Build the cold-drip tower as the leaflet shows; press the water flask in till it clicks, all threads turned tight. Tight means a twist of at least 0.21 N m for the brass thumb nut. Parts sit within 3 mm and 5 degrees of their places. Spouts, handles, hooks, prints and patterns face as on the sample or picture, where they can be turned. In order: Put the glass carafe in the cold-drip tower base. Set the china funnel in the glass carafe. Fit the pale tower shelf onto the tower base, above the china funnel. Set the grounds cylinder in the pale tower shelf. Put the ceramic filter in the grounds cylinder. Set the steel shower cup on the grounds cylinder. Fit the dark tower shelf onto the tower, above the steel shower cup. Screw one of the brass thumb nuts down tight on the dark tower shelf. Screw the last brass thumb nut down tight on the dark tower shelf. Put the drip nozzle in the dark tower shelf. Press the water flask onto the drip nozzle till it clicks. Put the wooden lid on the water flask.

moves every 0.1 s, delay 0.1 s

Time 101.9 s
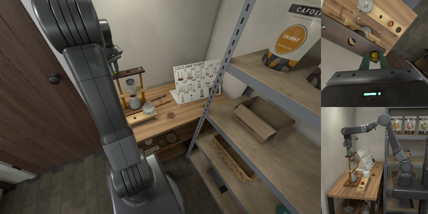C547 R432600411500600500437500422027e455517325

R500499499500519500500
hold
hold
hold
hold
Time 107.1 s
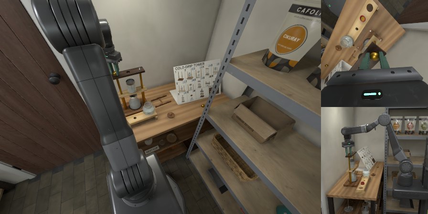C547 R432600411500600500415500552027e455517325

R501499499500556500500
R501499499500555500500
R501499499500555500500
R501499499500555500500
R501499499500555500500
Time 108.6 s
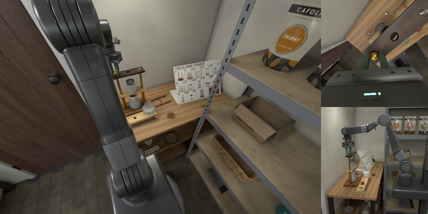C547 R432601411499600500590501456027e456517325

R501499499500555500500
R501499499500555500500
R501499499500555500500
R501499499500555500500
R501499499500556500500
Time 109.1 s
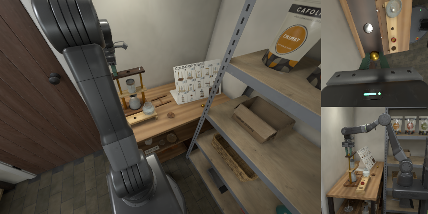C547 R432601411500600500511501401027e456517324

R501499499500556500500
R501499499500553500500
R501499499500545500500
R501499499500534500511
R501499499500519500500
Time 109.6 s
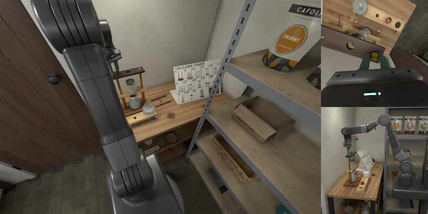C547 R432601411500600501427500431027e455517324

hold
hold
R500500499500496500500
R500500499500477500500
R500500499500457500500
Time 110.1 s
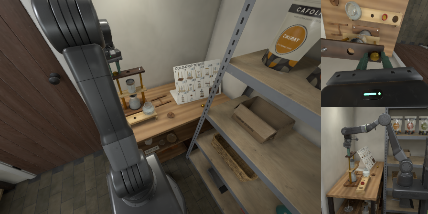C547 R433601411500600500424500435038e455517325

R500499499500447500500
R500499499500445500500
R500499499500445500500
R500499499500445500500
R501499499500445500500
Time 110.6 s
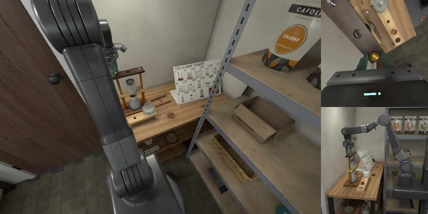C547 R432601411500600500511500401038e455517324

R501499499500445500500
R500500499500445500500
R500500499500445500500
R500499499500445500500
R501499499500445500500
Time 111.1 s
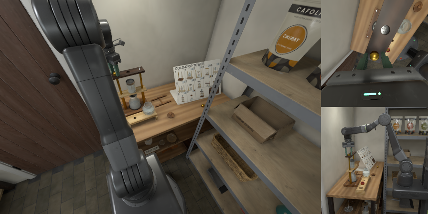C547 R432601411500600500590501457038e455517325

R501499499500445500500
R500500499500445500500
R500499499500445500500
R500499499500445499500
R501499499500445499500
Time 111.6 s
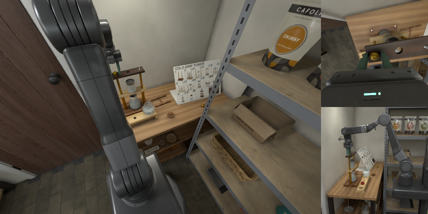C547 R432601411499600500584501554038e455517325

R500500499500445500500
R500499499500445500500
R501499499500445500500
R501499499500444500500
R500500499500445500500
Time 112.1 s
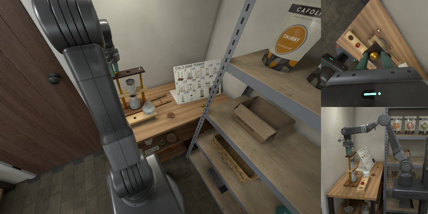C547 R433601411500600500499500600038e455517325

R500500499500445500500
R500499499500445500500
R501499499500445500500
R500499499500446500500
R500499499500455500500
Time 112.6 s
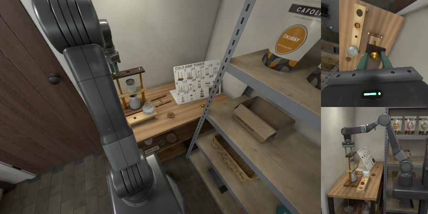C547 R433601411501600500415501552038e455517325

R500499499500466500500
R501499499500481500500
hold
hold
R500500499500500500462
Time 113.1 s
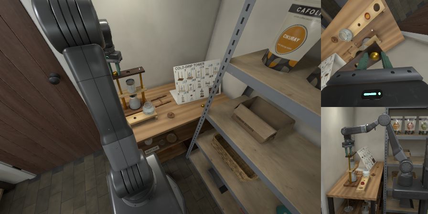C547 R433601411501600500401501513038e455517325

hold
hold
hold
hold
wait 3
R501499498500523500500
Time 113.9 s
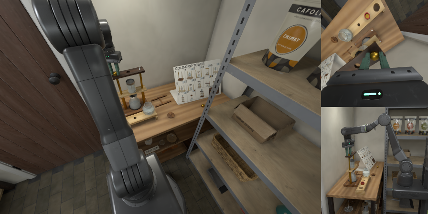C547 R432601411501600500401501513027e455517325

R501499498500545500500
R501499498500555500500
R501499499501556500500
R501499499501556500500
R501499499500555500500
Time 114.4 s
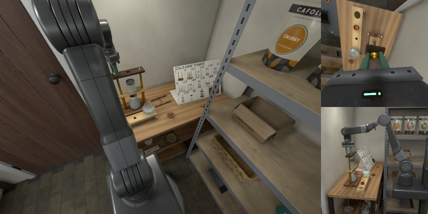C547 R432601411500600500451500587027e455517325

R501499499500555500500
R501499499500555500500
R501499499500555500500
R500499499500555500500
R501499499500555500500
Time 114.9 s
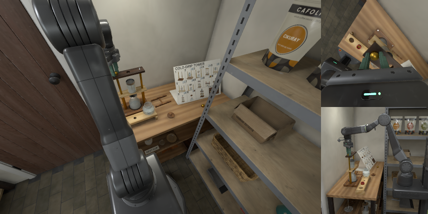C547 R432601411500600500548500588027e455517325

R501499499500555500500
R501499499500556500500
R501499499500556500500
R501499499500555500500
R501499499500555500500
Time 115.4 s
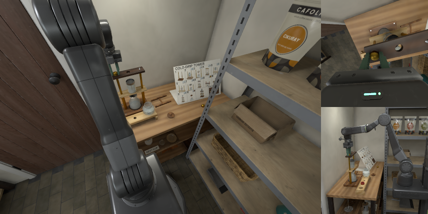C547 R432601411500600500600500506027e455517325

R501499499500555500500
R501499499500555500500
R501499499500555500500
R501499499500555500500
R501499499500555500500
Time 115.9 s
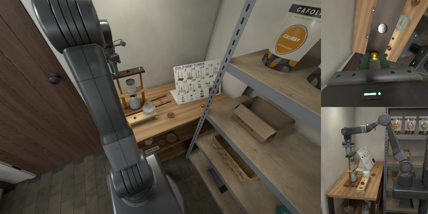C547 R432601411500600500558500418027e455517325

R501499499500555500500
R501499499500555500500
R501499499500556500500
R502499499500556500500
R502499499500553500500
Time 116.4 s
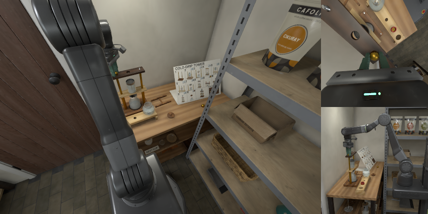C547 R432601411500600500461500408027e455517325

R502499499500545500500
R501499499500534500511
R501499499500519500500
hold
hold
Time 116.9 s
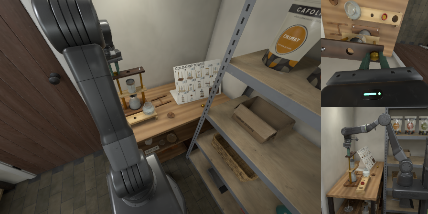C547 R432601411500600500420500440027e455517325

hold
hold
R500500499500496500500
R500500499500477500500
R500499499500457500500
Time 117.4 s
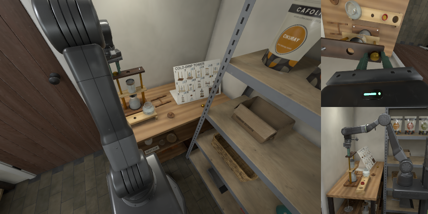C547 R432601411500600500430500429038e455517325

R500499499500447500500
R501499499500445500500
R501500499500445500500
R500499499500445500500
R500499499500444500500
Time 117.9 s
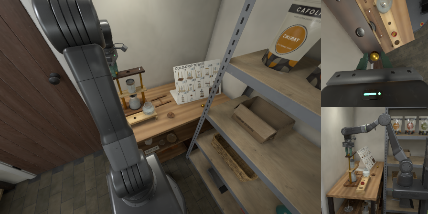C547 R432601411500600500521500402038e455517325

R500499499500444500500
R501500499500445500500
R500500499500445500500
R500499499500444500500
R500499499500444500500
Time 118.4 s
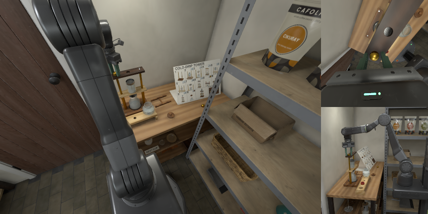C547 R432601411500600500595500467038e455517325

R501499498500445500500
R501499498500445500500
R500499499500445500500
R500500499500445500500
R500500499500444500500
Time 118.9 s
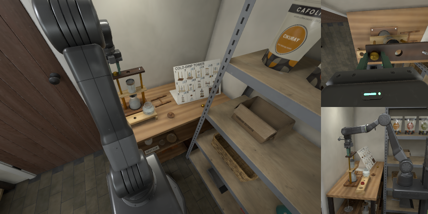C547 R432601411500600500578500563038e455517325

R501499499500444500500
R501499499500445500500
R500499499500445500500
R500499499500445500500
R500499499500446500500
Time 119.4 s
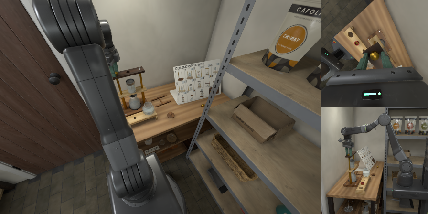C547 R432601411500600499487501599038e455517325

R501500499500454500500
R501500499500466500500
R500499499500481500500
R500499499
hold
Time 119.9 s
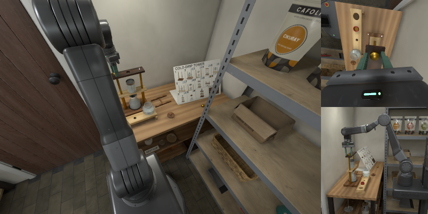C547 R432601411500600499439501579038e455517325

R501499499500501500462
hold
hold
hold
hold
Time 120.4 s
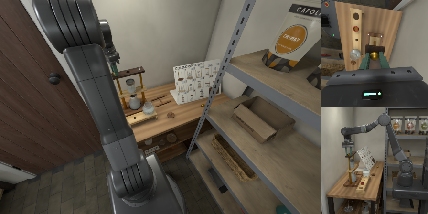C547 R433601411500600500440501580027e455517325

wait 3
R500500498500522500500
R500500498500545500500
R500500499500555500500
R500500499500555500500
R500500499500555500500
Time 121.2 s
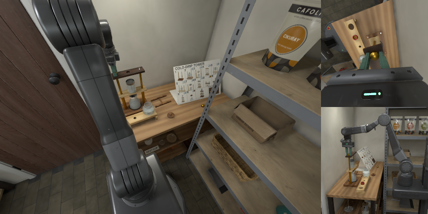C547 R432601411500600499497501600027e455517325

R500500499500555500500
R500500499500555500500
R500500499500556500500
R500500499500556500500
R501500499500555500500
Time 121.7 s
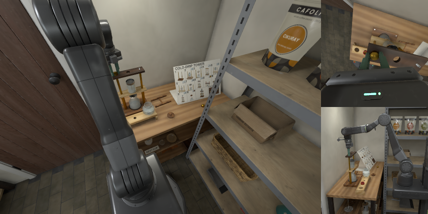C547 R432601411500600500583501555027e455517325

R501500500500555500500
R501500500500555500500
R501500500500555500500
R501500500500555500500
R501500500500556500500
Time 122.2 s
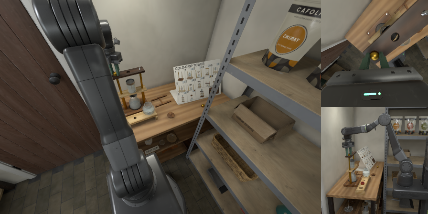C547 R432601411499600500591501459027e455517325

R501500499500554500500
R501500499500545500500
R501500499500535500500
R501499499500521500500
hold
